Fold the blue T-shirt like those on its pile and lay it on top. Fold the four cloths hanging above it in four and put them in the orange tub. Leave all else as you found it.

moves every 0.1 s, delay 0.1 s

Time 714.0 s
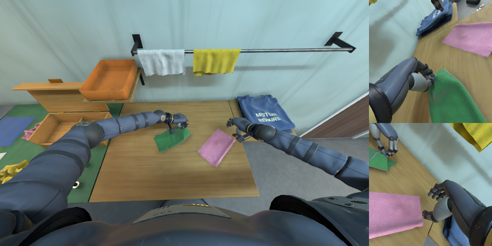C554 R567651346493598518467481593045t515517624i521577626m504577625r488577622l473579610e627582257 L497669363512599506414514451000t516453621i521440625m504444624r488446622l473444609e416589302 E497554

L516511505498500504500
L516512504498500504500
L514513504499500503500
L514513505499500503500
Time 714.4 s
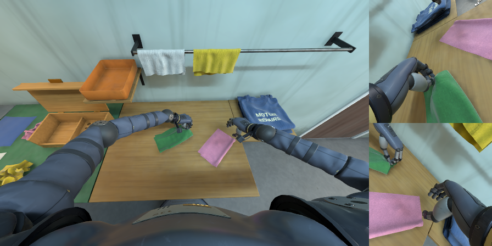C554 R567651346493598518467481593045t515517624i521577626m504577625r488577622l473579610e627582257 L503674365506600503413507451000t516453621i521441625m504444624r488446622l473444609e427591304 E497554

L512512504
L510510504499499502500
L506509502
L505506502500500501500
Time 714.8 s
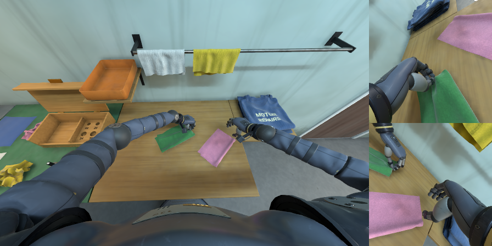C554 R567651346493598518467481593045t515517624i521577626m504577625r488577622l473579610e627582257 L508680367503600501413503450000t516453621i521441625m504444624r488446622l473444609e440594303 E497554

Lt501490496
hold
hold
Lm500501500
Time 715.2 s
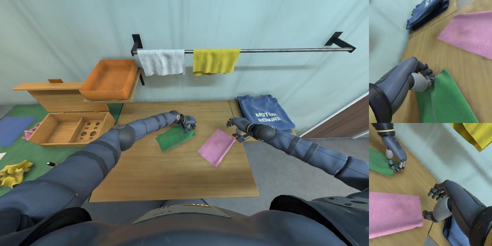C554 R567651346493598518467481593045t515517624i521577626m504577625r488577622l473579610e627582257 L509681367502600501413503450000t516453622i521440626m504444624r488446622l473444609e442595303 E497554

L500500500
Lt501491497
L501500500t500498499i500508498m500499500r500499500l500499500
L501500501t499509502i500501499m500495501r500494500l500494500
L502500501t499514503i500498500m500494502r500492500l500492500
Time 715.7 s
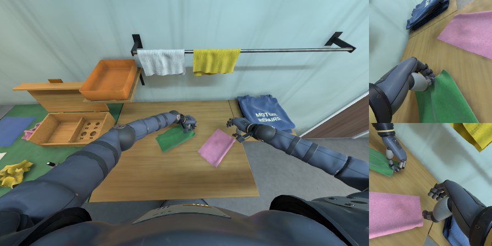C554 R567651346493598518467481593045t515517624i521577626m504577625r488577622l473579610e627582257 L509681367502600502413503450000t515455622i521442625m504444624r488445622l473443609e443595303 E497554

Lt499516502i500495500m500493501r500492500l500492500
L502500500t500511501i500494501m500495501r500494500l500494500
L501500501t500507500i500495500m500495500r500495500l500495500
L501500501t500505500i500495500m500495500r500495500l500495500
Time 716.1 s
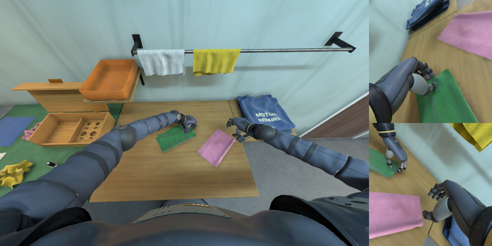C554 R567651346493598518467481593045t515517624i521577626m504577625r488577622l473579610e627582257 L510681368502600502413503450019t515471624i521436625m504436625r488436622l472433609e444595303 E497554

L501499501
hold
hold
hold
L501493501t500502500i500498500m500498500r500498500l500498500
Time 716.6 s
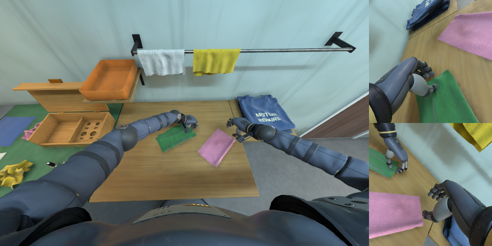C554 R567651346493598518467481593045t515517624i521577626m504577625r488577622l473579610e627582257 L510681368502600502413503450026t515474624i521433625m504433625r488432622l472430609e444595303 E497554

L502485501t500504500i500496500m500496500r500496500l500496500
L497477498t500505500i500495500m500495500r500495500l500495500e477482511
L489473494500498499500m500497500e465476512
L480477488500497499500t500505500i500496500m500496500r500495500l500495500e457475508
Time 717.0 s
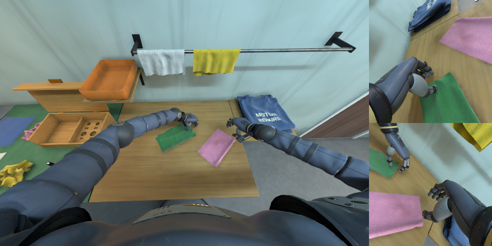C554 R567651346493598518467481593045t515517624i521577626m504577625r488577622l473579610e627582257 L510675368502600502413503450033t515477624i521429625m504429625r488429622l472427609e439591305 E497554

L474483483500497498500i500497500r500497500l500497500
L471490482t501504500i500497500m500496500r500497500l500497500
L470496483i500498500
L469499485500500500500
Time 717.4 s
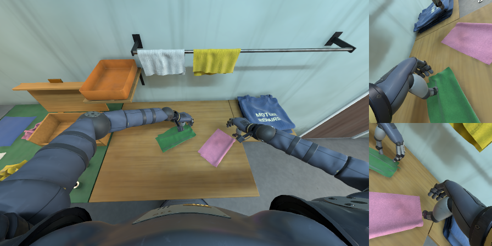C554 R567651346493598518467481593045t515517624i521577626m504577625r488577622l473579610e627582257 L499667361504600503415505447042t515482624i521425625m504424625r488424622l472422609e418582306 E497554

L468500486t500501500i500499500r500499500l500499500e469493491
L467501486e471492490
L466501486
L467501487
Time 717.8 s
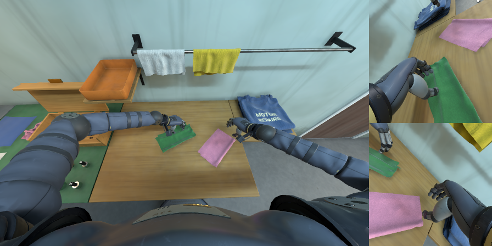C554 R567651346493598518467481593045t515517624i521577626m504577625r488577622l473579610e627582257 L486667356504600503415505447044t515483624i521424625m504423625r488423622l472421609e407579303 E497555

L467501487i500499500r500499500l500499500
L468502486
L469503485
L474507487
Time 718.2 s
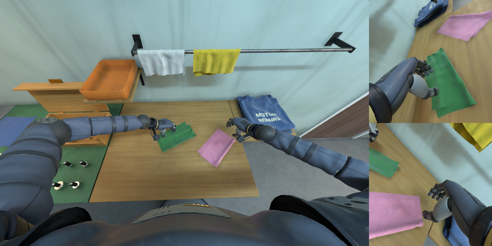C554 R567651346493598518467481593045t515517624i521577626m504577625r488577622l473579610e627582257 L472668350504600503415505447045t515483624i521423625m504423625r488422622l472420609e396578297 E497554

L479511489
L487512492e495500496
L492510495e498501498
L497505498
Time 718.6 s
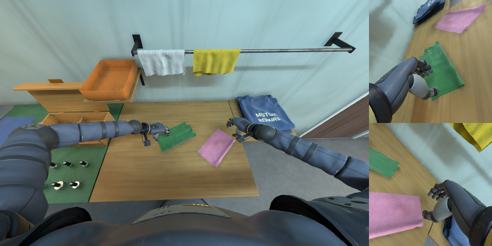C554 R567651346493598518467481593045t515517624i521577626m504577625r488577622l473579610e627582257 L463672345504600503415505447045t515483624i521423625m504423625r488422622l472420609e390578292 E497554

hold
L500500500
hold
hold
L501503500
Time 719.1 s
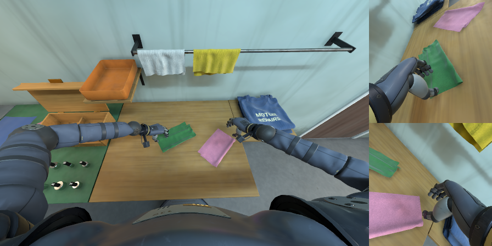C554 R567651346493598518467481593045t515517624i521577626m504577625r488577622l473579610e627582257 L462673345504600503415505447045t515483624i521423625m504423625r488422622l472420609e390578292 E497554

L502506500
L502509501
L502512501
L502514500
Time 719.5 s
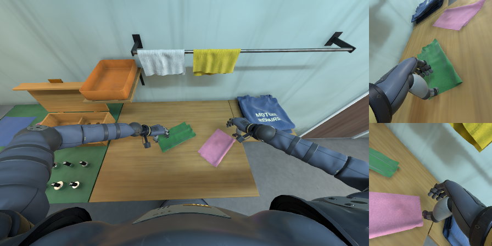C554 R567651346493598518467481593045t515517624i521577626m504577625r488577622l473579610e627582257 L462677345504600503415505447045t515483624i521423625m504423625r488422622l472420609e392581292 E497554

L501514500
L500512501
L500510500
L500507500
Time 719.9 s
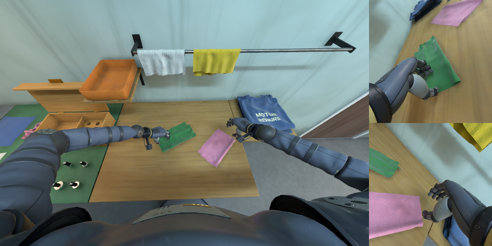C554 R567651346493598518467481593045t515517624i521577626m504577625r488577622l473579610e627582257 L463682345504600503415505447045t515483624i521423625m504423625r488422622l472420609e394585291 E497554

L500505500
L500504500
hold
hold
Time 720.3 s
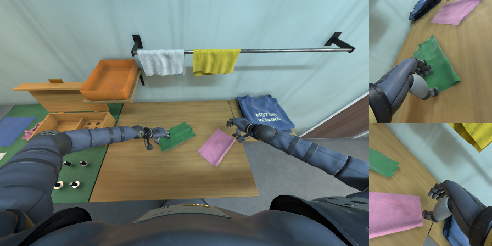C554 R567651346493598518467481593045t515517624i521577626m504577625r488577622l473579610e627582257 L463683346504600503415505447046t515484624i521423625m504423625r488422622l472420609e394586292 E497554

hold
L500503500t499496500i500502500m500501500r500506500l500506500
L501503500t500489499i499506499m500503499
L502503500t500482497i499509499m500505499
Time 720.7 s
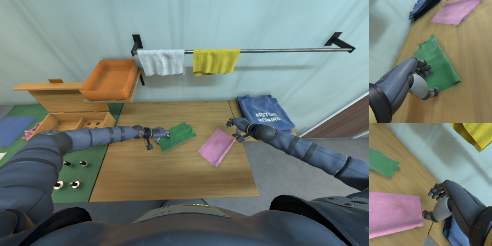C554 R567651346493598518467481593045t515517624i521577626m504577625r488577622l473579610e627582257 L463683346504600502415504447045t516484624i521424625m504424625r488425622l472423609e395586292 E497554

L502503500t501481497i500509499m500505499r500503500l500503500
L502503500t501485497i500508499m500506499r500504500l500504500
L502501501t501491498i500507499m500506499r500505500l500505500
L502501500t500494499i500506499m500506500r500506500l501506500
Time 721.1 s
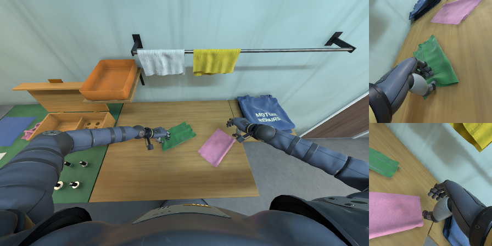C554 R567651346493598518467481593045t515517624i521577626m504577625r488577622l473579610e627582257 L464683346504600503415505447014t517463621i521435624m504431624r488431622l472429609e395587292 E497554

L502501500r500505500l501505500
L501500501t500499500i500503500m500503500r500504500l500504500
L501500501t499501501m500502500r500504500l500504500
L502501501t499502501m500502500
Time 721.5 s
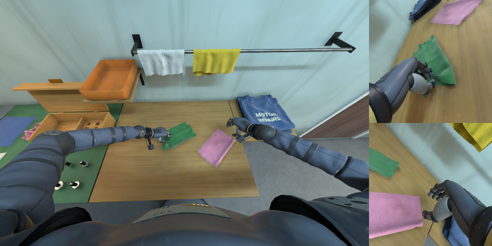C554 R567651346493598518467481593045t515517624i521577626m504577625r488577622l473579610e627582257 L465683346504600503415505447008t516460621i521439624m504436624r488437622l472435609e396587292 E497554

L502501501t500500501i500502500m500502500r500503500l500503500
L502500501t500497499i500502500m500503500l500502500
L502500501t500495498i500503499r500502500l500502500
L502501501t501492498i500504499m500503500r500502500l500502500
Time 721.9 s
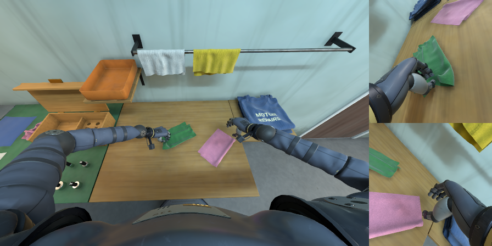C554 R567651346493598518467481593045t515517624i521577626m504577625r488577622l473579610e627582257 L465683347504600503415505447005t516460621i521441624m504439624r488440622l472438609e397587292 E497554

L502501502i500504499
Lm500502500r500502500
L501501501t501493498i500505499m500503500r500502500l500502500
L502501501i500506499r500502500
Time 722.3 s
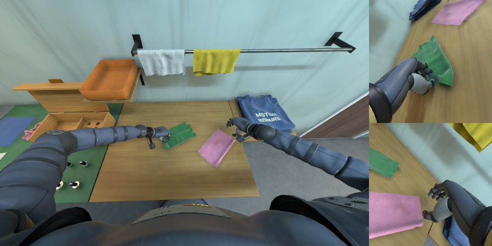C554 R567651346493598518467481593045t515517624i521577626m504577625r488577622l473579610e627582257 L466684347504600503415505447001t516458621i521442624m504441624r488442622l472440609e397587293 E497554

L502501501t501492497m500503500r500502500l500502500
L502501501i499507498r500502500l500502500
L502501501t501490496m500503499r500502500
Ll500502500
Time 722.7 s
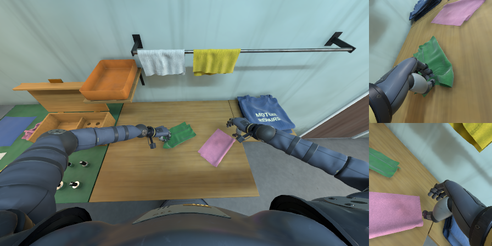C554 R567651346493598518467481593045t515517624i521577626m504577625r488577622l473579610e627582257 L467683348504600503415505447000t516458622i521443624m504443624r488444622l472442609e398587293 E497554

Li500507498r500501500
hold
Lr500501500
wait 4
L501498500i500507498m500503500e501494504
L501493500e500490507
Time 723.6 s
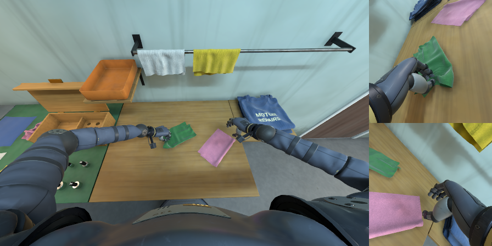C554 R567651346493598518467481593045t515517624i521577626m504577625r488577622l473579610e627582257 L467683348504600503415505447000t516458622i521443624m504444624r488446622l472444609e398587293 E497554

L503487502499500501500t501489496l500501500e499487507
L504483503i499508497r500501500e499485508
L505481503499500502500t501489496l500502500e500485508
L507482503499500502500m501503499e501487508
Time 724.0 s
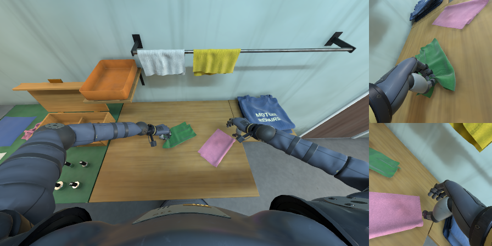C554 R567651346493598518467481593045t515517624i521577626m504577625r488577622l473579610e627582257 L468679348503600502415504447000t516458622i521443625m504445624r488446622l472445609e398582296 E497554

L509483505498500502500r500501500
L510484507498500503500t501489496i500509497
L512485508498500503500
L513488508498500503500t501488496
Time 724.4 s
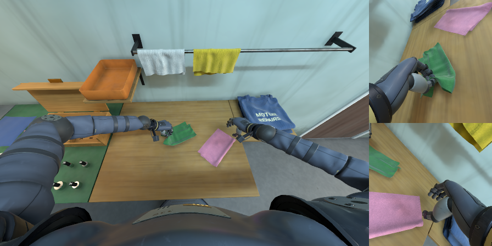C554 R567651346493598518467481593045t515517624i521577626m504577625r488577622l473579610e627582257 L472671351500600500415499447000t516458622i521443625m505445625r488448622l472446609e399576300 E497555

L514490509498500503500
L514492509498500503500r500501500
L514493508498500503500t501488495m500504498l501501500
L512495508499500503500i499510497
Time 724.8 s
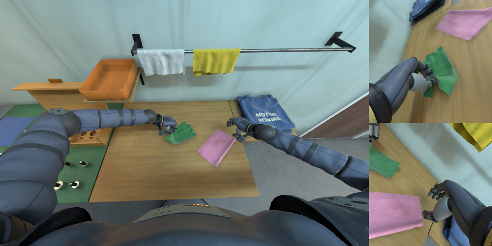C554 R567651346493598518467481593045t515517624i521577626m504577625r488577622l473579610e627582257 L477666354495600496415494447000t516457622i522443625m505445625r488448622l472446609e405574304 E497554

L509498506499500502500
L507499504499500501500
Lt501487495i499510496r500501500
hold
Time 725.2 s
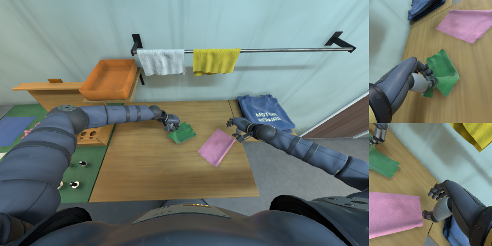C554 R567651346493598518467481593045t515517624i521577626m504577625r488577622l473579610e627582257 L481665357492600494416490447000t516457623i521443625m504445625r488449622l473447609e410574307 E497554

hold
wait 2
Li499511496
hold
L502500501500500501500
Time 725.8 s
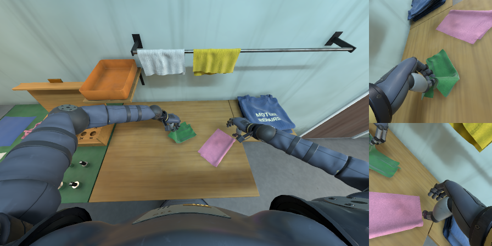C554 R567651346493598518467481593045t515517624i521577626m504577625r488577622l473579610e627582257 L482665357492600495416490447000t516457623i521443625m504445625r488450622l473447609e410574307 E497554

L506501503499500502500
L511502505498500503500
L515503507497500504500
L517505508497500504500
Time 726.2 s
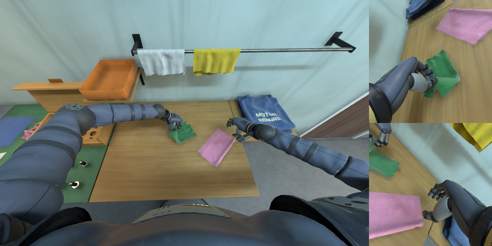C554 R567651346493598518467481593045t515517624i521577626m504577625r488577622l473579610e627582257 L486666359488599492416485448000t516457623i521443625m504446625r488450622l473447609e417575309 E497554

L517506508498500504500
L515507508498500504500
L514508508499500504500
L514511506499500503500l500501500
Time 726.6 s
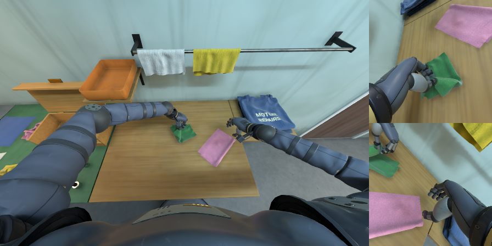C554 R567651346493598518467481593045t515517624i521577626m504577625r488577622l473579610e627582257 L491668362483598489417479448000t516457623i521443625m504446625r488450622l473447609e425577310 E497554

L514512506499500502500
L512513506499500502500
L511514505
L509514505
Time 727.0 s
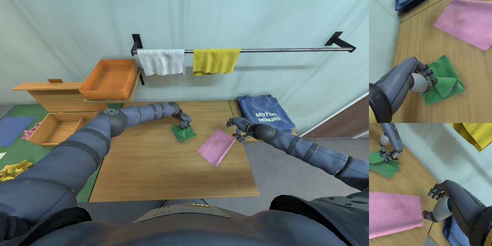C554 R567651346493598518467481593045t515517624i521577626m504577625r488577622l473579610e627582257 L497674364479597487418475449000t516457623i521443625m504446625r488450622l473448609e437582310 E497554

L507513503
L504511502
L503508501500500500500
L501505500
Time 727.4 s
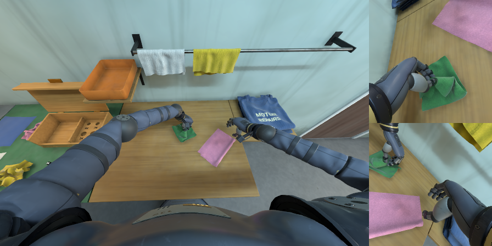C554 R567651346493598518467481593045t515517624i521577626m504577625r488577622l473579610e627582257 L500679365479597486418475449000t516457623i521443625m504446624r488450622l473448609e447587307 E497554

hold
hold
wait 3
Lt501489496i499510497m500503499r500499500l500499500
L500500501501500499500t500498499i500504499m500499500r500495500l499495500e497503497
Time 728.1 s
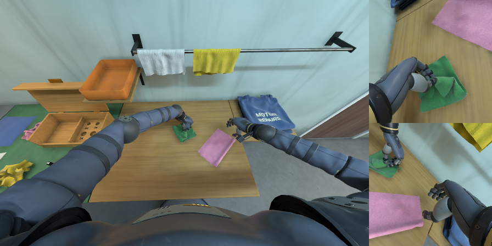C554 R567651346493598518467481593045t515517624i521577626m504577625r488577622l473579610e627582257 L500680365479597487418475449000t516457623i521443625m504446624r488450622l473448609e447588307 E497554

L501500501502500497500t499506501i500498499m500495500r500492500l500494500
L501500500503500496500t499509502i500497500m500495501r500491500l500493500
L501499500503500495500t499513502i500492500m500492501r500491500l501492500
L502499501503500494500t500508501i500495501m500496501r500495500l500493500
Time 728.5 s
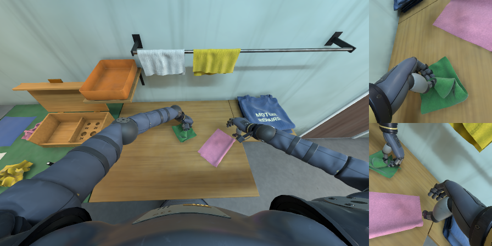C554 R567651346493598518467481593045t515517624i521577626m504577625r488577622l473579610e627582257 L500680366482598489417479448005t515462624i521442625m504442625r488442622l473442609e445589306 E497554

L503499502504500494500t500508500i500493500m500493500r500493500l500491500
L504498502504500493500t500502500i500498500m500498500r500497500l500496500
L504498503505500492500t500506500i500494500m500493500r500493500l500492500
L505498503505500492500t500502500i500498500m500497500r500497500l500497500
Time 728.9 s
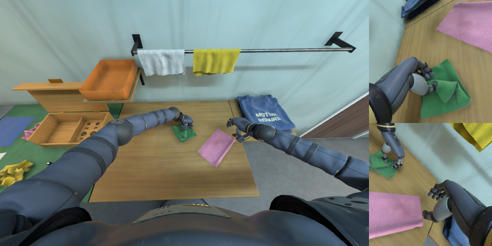C554 R567651346493598518467481593045t515517624i521577626m504577625r488577622l473579610e627582257 L502680367492599495416490447022t515472625i521435626m504435626r488434622l473433609e440591305 E497554

L508497505506500491500t500505500i500495500m500495500r500495500l500495500
L511495507506500490500t500502500i500498500m500498500r500498500l500498500
L513497508506500491500t500503500i500497500m500498500r500497500l500497500
L514498509505500492500m500499500r500499500
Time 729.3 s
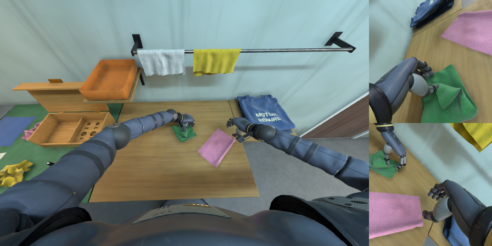C554 R567651346493598518467481593045t515517624i521577626m504577625r488577622l473579610e627582257 L507678370507600504415508447031t515476625i521430626m504430626r488429622l473427609e439595302 E497554

L515499509504500493500l500499500
L514500509503500495500m500499500
L514499509502500497500
L514496508502500498500t500501500i500499500m500499500r500499500l500499500
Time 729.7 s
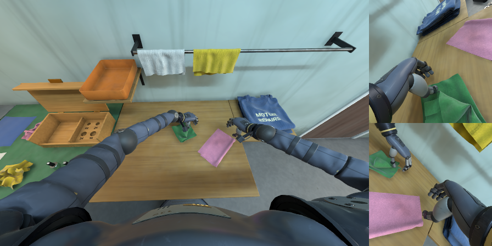C554 R567651346493598518467481593045t515517624i521577626m504577625r488577622l473579610e627582257 L513678374516598509417518448034t515478625i521429626m504429626r488428622l473426609e448598300 E497554

L512491506
L508486505t500502500i500499500m500499500r500498500
L503483503i500499500l500499500
L498482500499500501500i500499500m500498500l500498500
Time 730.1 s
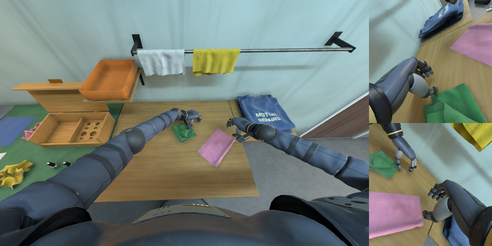C554 R567651346493598518467481593045t515517624i521577626m504577625r488577622l473579610e627582257 L518673377517598511417520448036t514479625i521428626m504428626r488427622l472425609e449596302 E497554

L495483497i500499500r500499500
L494484496499500502500t501501500i500499500e476486510
L493487495499500502500e479485509
L492489495498500502500
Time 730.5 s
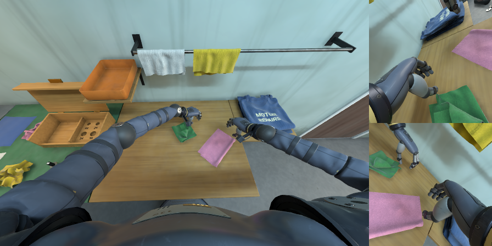C554 R567651346493598518467481593045t515517624i521577626m504577625r488577622l473579610e627582257 L516666376514598510416517448038t515480625i521426626m504426626r488426622l472423609e439590306 E497555

L493493495
L495495496499500501500
L497497498
hold
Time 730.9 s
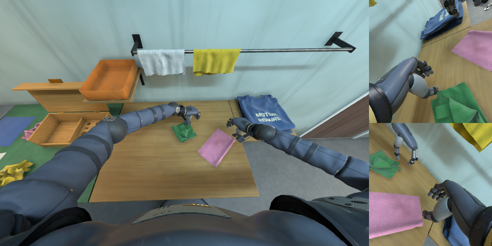C554 R567651346493598518467481593045t515517624i521577626m504577625r488577622l473579610e627582257 L513663374513599508416515448039t515480625i521426626m504426626r488426622l472423609e435587307 E497554

hold
hold
L497500496501502498500t500501500i500499500m500499500r500499500l500499500
L492500492501505496500t500503500i500497500m500497500r500497500l500497500
L486501489502508494500i500497500r500497500
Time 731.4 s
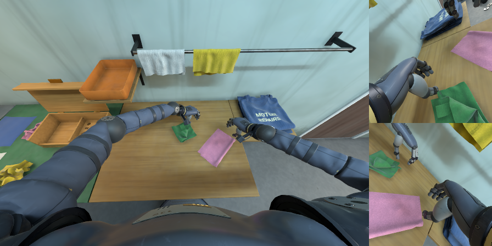C554 R567651346493598518467481593045t515517624i521577626m504577625r488577622l473579610e627582257 L513663373514599508416516449039t515480625i521426626m504426626r488425622l472423609e434588307 E497554

L482501486503510493500t500503500i500497500r500497500l500497500
L480501485504511492500t500504500i500497500m500497500r500496500l500497500
L480501486503511492500r500497500
L480502488503511493500t500505500i500495500m500495500r500495500l500496500
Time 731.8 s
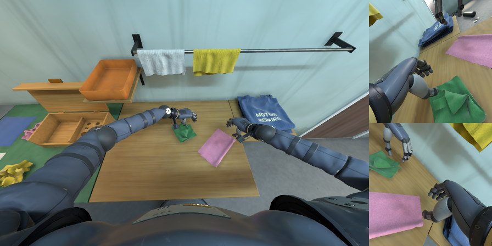C554 R567651346493598518467481593045t515517624i521577626m504577625r488577622l473579610e627582257 L506663368525596510412526461046t515484625i521422626m504423626r488422622l472419609e424595300 E497554

L480502490503510494500t500503500i500497500m500497500r500498500
L479504493502507495500t500507500i500493500m500493500r500493500l500493500
L480507496501504497500t500503500i500497500m500497500r500497500l500497500
L484513500t500507500i500493500m500493500r500493500l501496500
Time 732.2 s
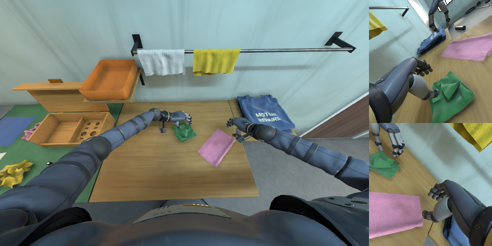C554 R567651346493598518467481593045t515517624i521577626m504577625r488577622l473579610e627582257 L498664364535593509410536475056t515489625i521417626m504417626r487417622l472414609e418601294 E497554

L489518503t500504500i500497500m500497500r500497500l500498499
L496520503t500505500i500495500m500495500r500495500l500495499
L501521501t500504500i500497500m500496500r500497500
L507518499l500499500
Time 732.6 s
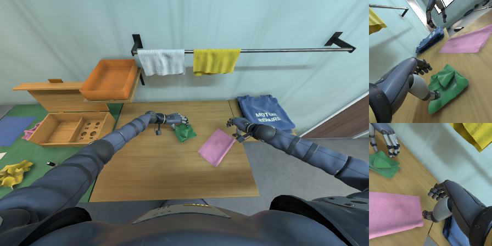C554 R567651346493598518467481593045t515517624i521577626m504577625r488577622l473579610e627582257 L493671364536593509410537476068t515495625i521412626m504412626r487411622l472410609e422604292 E497554

L512513498l500499500
L517506497e512500502
L520502496e508500502
L522499496e508501501
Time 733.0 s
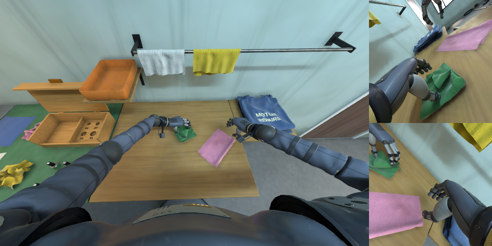C554 R567651346493598518467481593045t515517624i521577626m504577625r488577622l473579610e627582257 L498677363536593509410537476074t515498625i521409626m504408626r487409622l472407608e429606293 E497555

L523499495e509502500
L523499495e510501500
L522500495e511501501
L522500496e512500501
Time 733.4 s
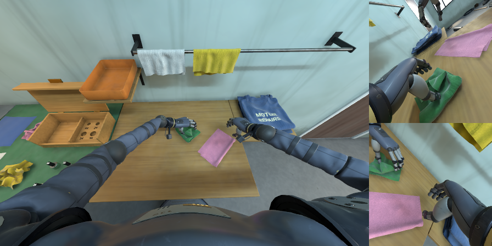C554 R567651346493598518467481593045t515517624i521577626m504577625r488577622l473579610e627582257 L507677361536593509410537476074t515498625i521409626m504408626r487409622l472407608e433606293 E497554

L522500497e514499501
L522500497
L523501496
L523502496
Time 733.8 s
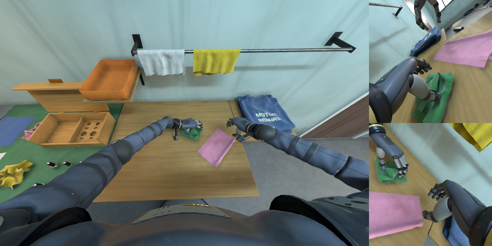C554 R567651346493598518467481593045t515517624i521577626m504577625r488577622l473579610e627582257 L517677360536593509410537476074t515498625i521409626m504408626r487409622l472407608e439606294 E497554

L522501497
L518495499
L515489500e501494505
L508483502500499500500e490493507
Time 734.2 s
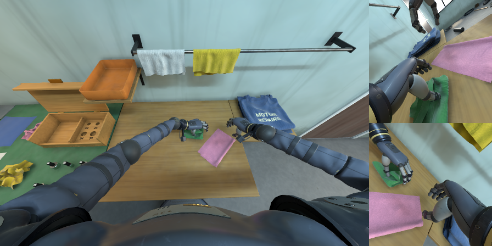C554 R567651346493598518467481593045t515517624i521577626m504577625r488577622l473579610e627582257 L527676359535593509410537476074t515498625i521409626m504408626r487409622l472407608e446605295 E497554

L500480503500498500500e482493506
L492481505500495499500e475492505
L487484506500493499500e474493505
L485488506500493500500
